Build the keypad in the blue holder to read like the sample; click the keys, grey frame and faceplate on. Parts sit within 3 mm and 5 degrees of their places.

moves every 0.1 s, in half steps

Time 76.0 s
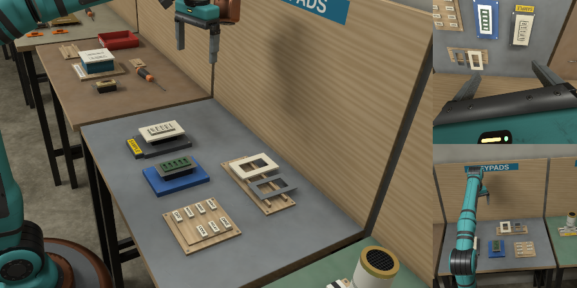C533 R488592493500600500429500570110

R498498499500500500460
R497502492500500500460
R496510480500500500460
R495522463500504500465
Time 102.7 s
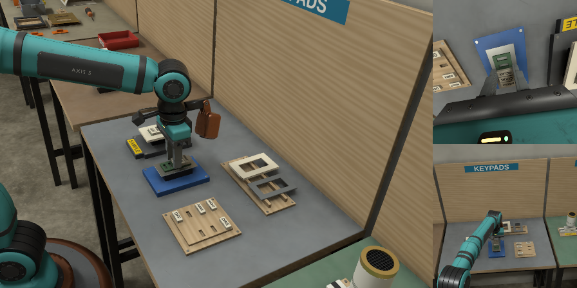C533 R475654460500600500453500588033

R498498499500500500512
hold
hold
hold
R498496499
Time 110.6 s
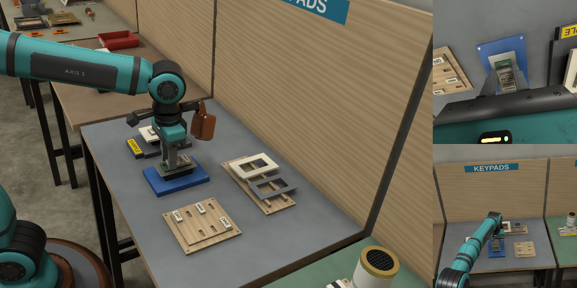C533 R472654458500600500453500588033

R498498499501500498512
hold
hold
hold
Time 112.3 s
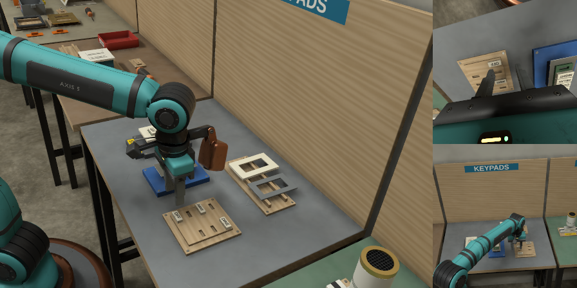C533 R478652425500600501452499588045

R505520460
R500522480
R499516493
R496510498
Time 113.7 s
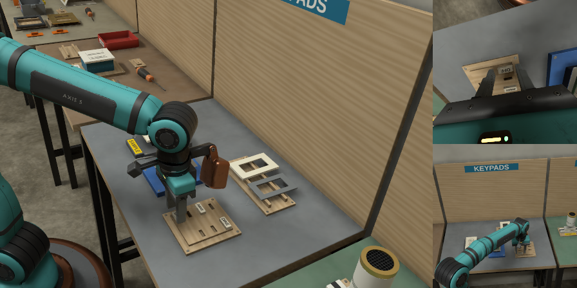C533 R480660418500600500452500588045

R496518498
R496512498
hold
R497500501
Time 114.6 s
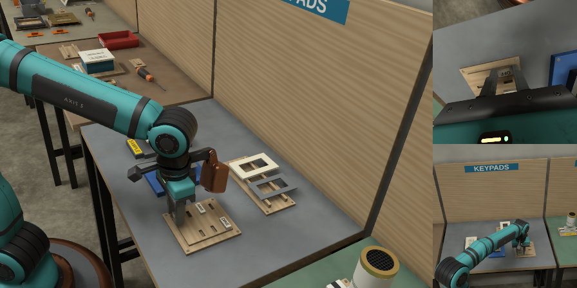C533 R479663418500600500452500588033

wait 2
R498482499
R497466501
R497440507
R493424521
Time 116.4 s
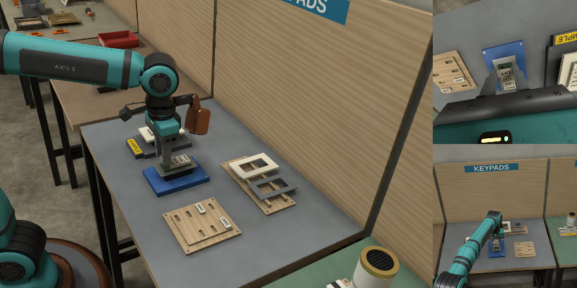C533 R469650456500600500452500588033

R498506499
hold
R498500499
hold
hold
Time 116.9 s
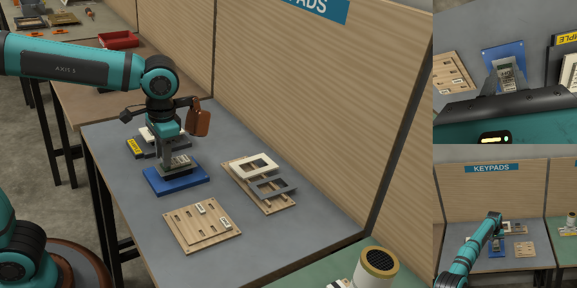C533 R469651456500600500452500588033

hold
R498504499
R498508499
R498512499
R498510499
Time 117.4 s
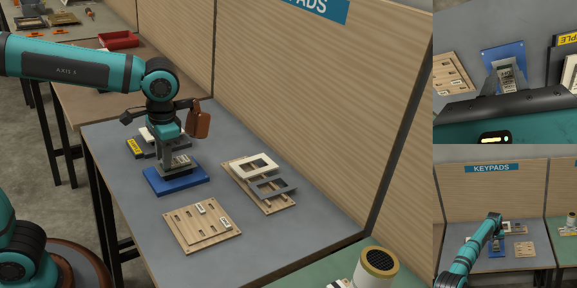C533 R469652456500600500452500588033

R498512499
R498514499
R498516499
R498516499
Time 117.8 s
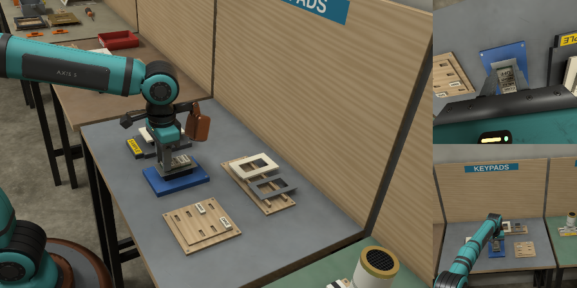C533 R469654456500600500452500588033

R498518499
R498520499
R498514499
R498508499
R498500499
R498496499
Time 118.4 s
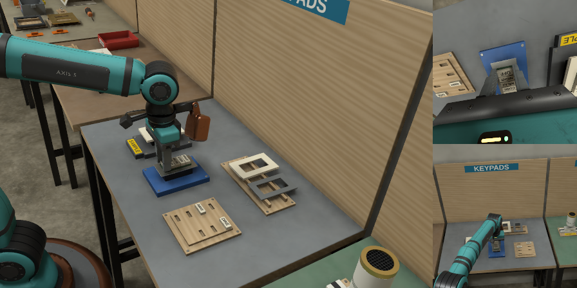C533 R469654456500600500452500588033

R498494499
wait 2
R498496499
R498498499500500500512
hold
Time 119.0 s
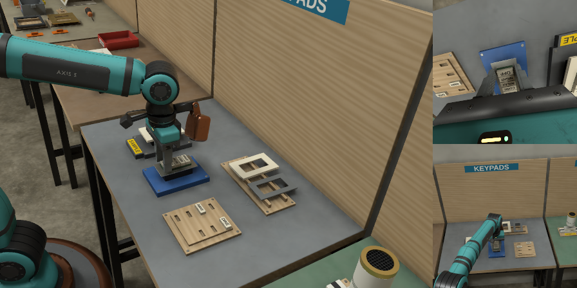C533 R469654456500600500452500588045

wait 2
R498496499
R501486498
R510474498501500498500
R536470494503500495500
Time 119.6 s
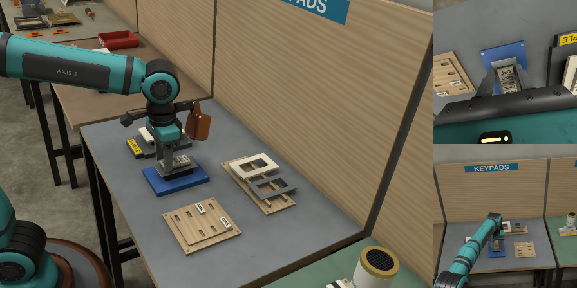C533 R469653456500600500452500588045

R566474491505502489533
R598486483510502483500
R621494481513502475500
R633498478516500470500
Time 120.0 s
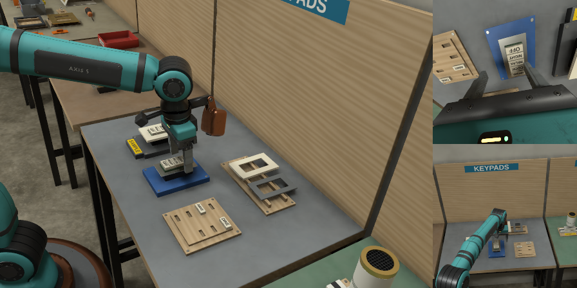C533 R483650454508600505453500588078

R638498477515500467500
R638500477515502467500
R638498477515502467500
R640500478514502469500
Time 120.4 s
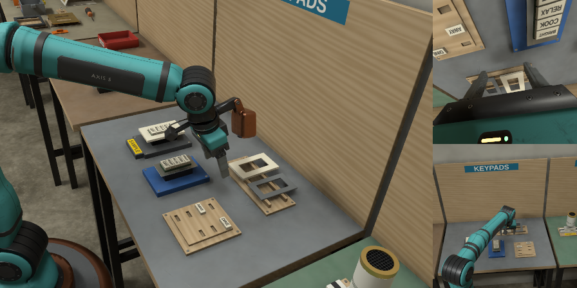C533 R506650451525596513454500589078

R638498477513502471500
R626502479510502478500
R613504479
R591510484
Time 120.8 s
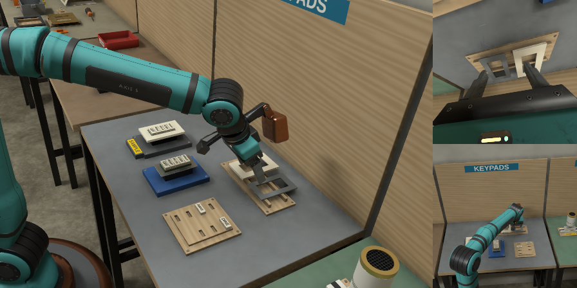C533 R528650448537591519454500589078

R569516488
R541520492
R518520495
R505514498
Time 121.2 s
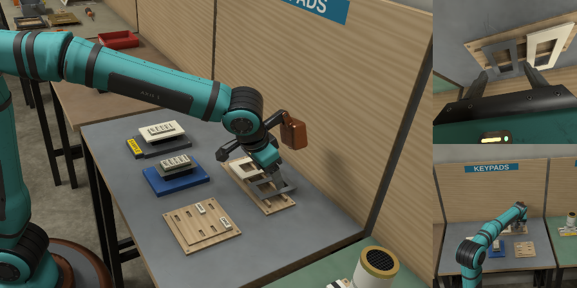C533 R537653446538591519454500589078

R498508499
hold
hold
R497498501
hold
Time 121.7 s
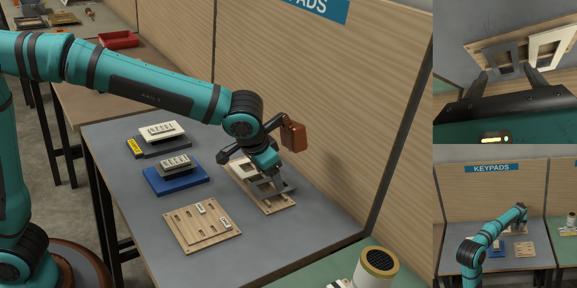C533 R537655446538590519455500589078

hold
R498510499
R498524499
R497532501
R497530501
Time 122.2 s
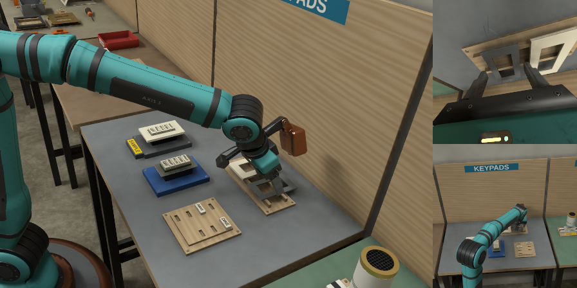C533 R538659446538591519455500589078

R497522501
R496514498
hold
hold
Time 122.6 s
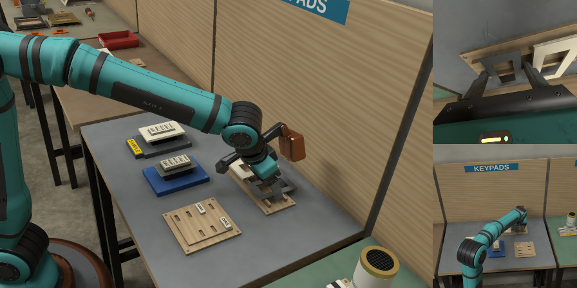C533 R537662446538590519455500589078

R497498501
R497498501500500500479
hold
hold
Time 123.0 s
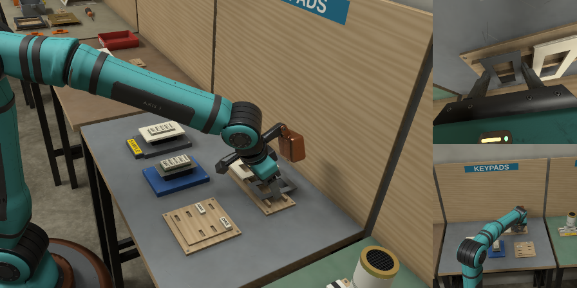C533 R537662446538590519455500589067

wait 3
R498484499
R496466498
R488440501
R471426506
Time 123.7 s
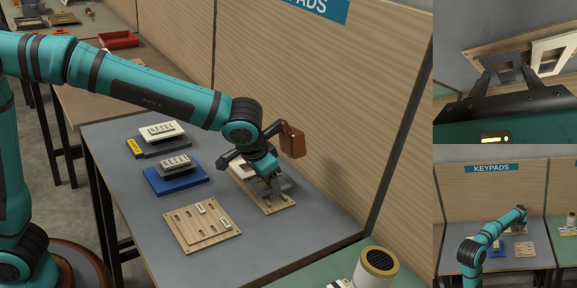C533 R537658446538591519455500589067

R436428515
R400446522500498500500
R374468526
R361484529
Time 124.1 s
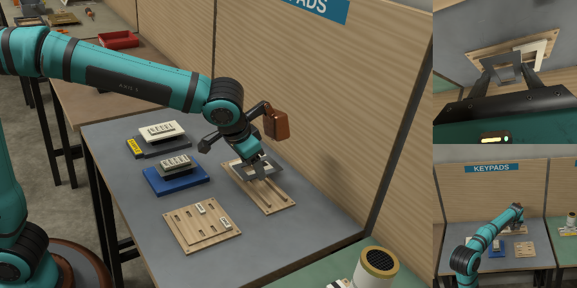C533 R524649449538590519454500589067

R359494530500498500500
R359498530
R359498530
R359498530
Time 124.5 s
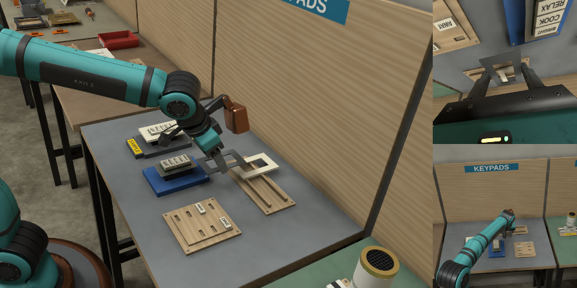C533 R501648454538590520453501589067

R368498528499498502500
R379500524
R400504520
R420508516
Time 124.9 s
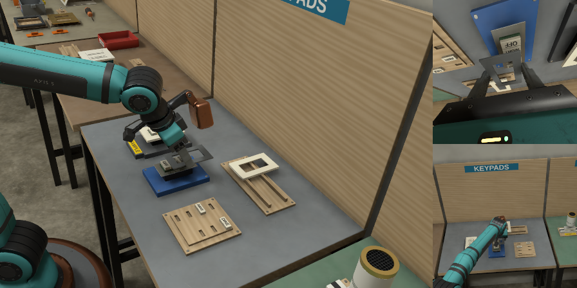C533 R480649458538591519453501588067

R449514510
R473518505502500501500
R491516500
R498512499
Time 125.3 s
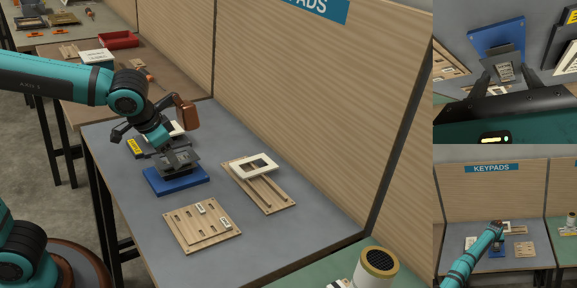C533 R474651459537591520453500588067

hold
R498500499
hold
hold
R498502499502500501500
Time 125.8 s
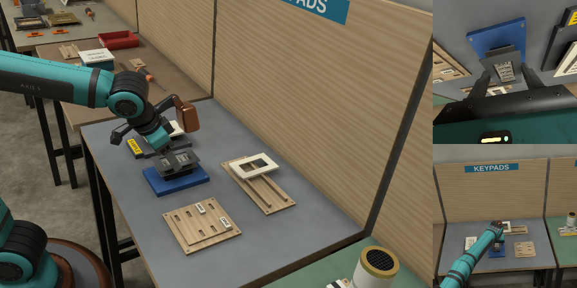C533 R474652459537591520453500588067

R498506499503500503500
R501510498505500504500
R501512498504500506500
R501510498
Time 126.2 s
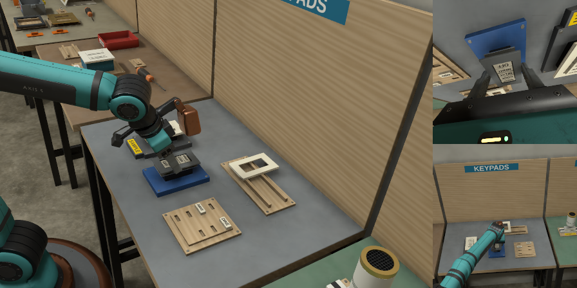C533 R474654459535591522453497588067

R499508497
R496504498
R491502500
R493502501499500497500
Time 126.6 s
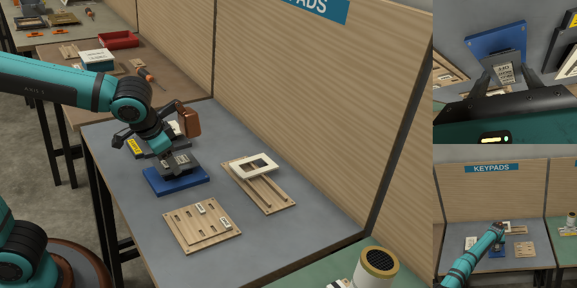C533 R474655459534591522453496588067

R496502500498500495500
R498506499496500494500
R501508498496500494500
hold
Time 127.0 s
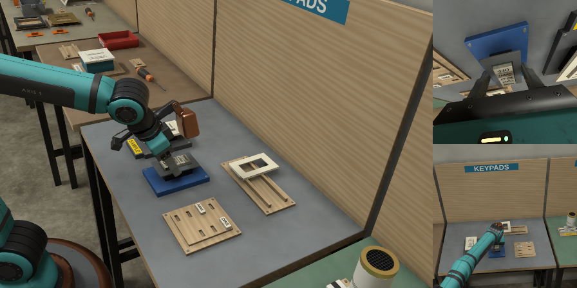C533 R474656459537591520453500588067

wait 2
R500506500
R500512500
R500520500
R500526500500500500500
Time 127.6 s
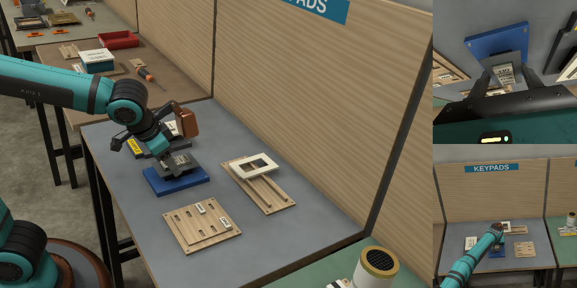C533 R474656459539590520453500588067

R500532500
R500536500
hold
hold
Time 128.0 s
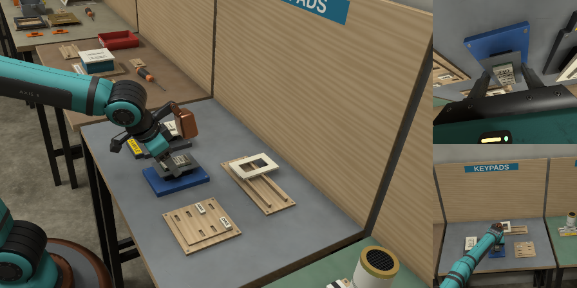C533 R474657459540589521453500588067

R500524500
R500514500
R498506499
R498498499
R498496499
R498494499
hold
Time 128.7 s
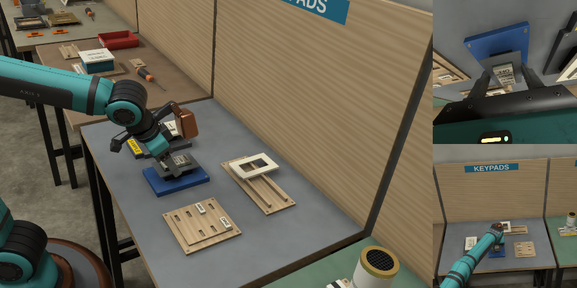C533 R474657459539590521453500588067

hold
R498496499
R498498499499500502512
hold
hold
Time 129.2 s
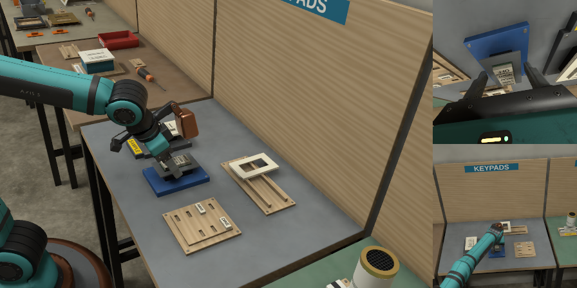C533 R474657459539590520453500588079

hold
R498496499
R498484499
R503470499
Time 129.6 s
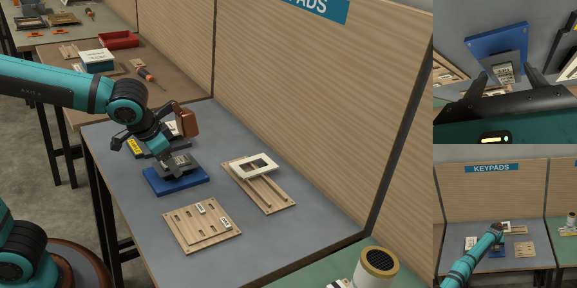C533 R474656459538590520453500588079

R522456501
R546452506500498500507
R581464511
R609480512
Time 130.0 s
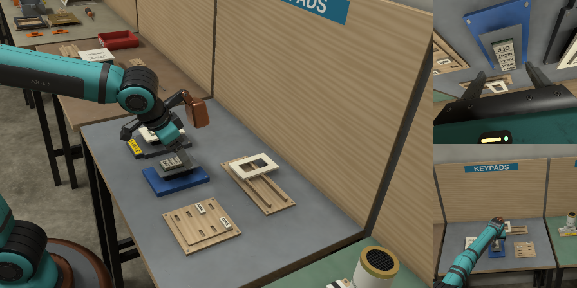C533 R482649461538590520452500588086

R626494514
R632502514500498500500
R633504517500498500500
R631506516
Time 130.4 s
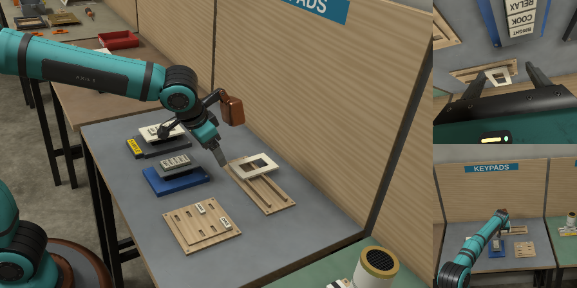C533 R504649463537591521451500587086

R623506515
R611508513
R589512512
R568516509
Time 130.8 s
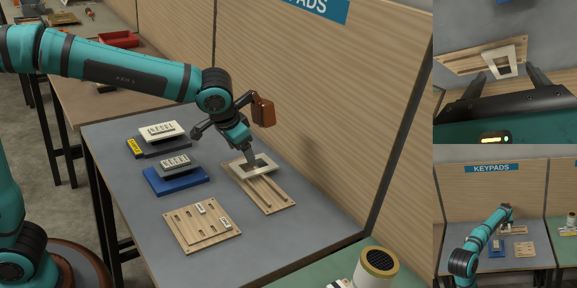C533 R523651466537591521451500587086

R541520506
R519520502
R504516502
R497510501
